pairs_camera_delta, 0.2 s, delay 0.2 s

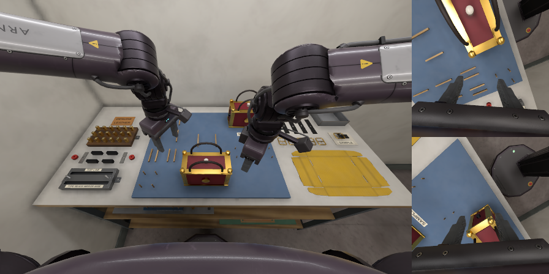R 132 70 439, -1 64 77, -51 66 -55, 56. L -128 13 487, 0 64 77, -51 66 -55, 64. Base. Head 0 50. Camera 588, 0 -64 -77

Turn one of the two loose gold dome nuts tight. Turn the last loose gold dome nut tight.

R: position x=+83 y=-27 z=-33 rotation rx=-0.1 ry=+0.1 rz=-0.1 grip=+14 | L: position x=-83 y=-27 z=-32 rotation rx=+0.0 ry=-0.2 rz=+0.1 grip=+6 | base forward=+0 left=+0 turn_left=+0.0
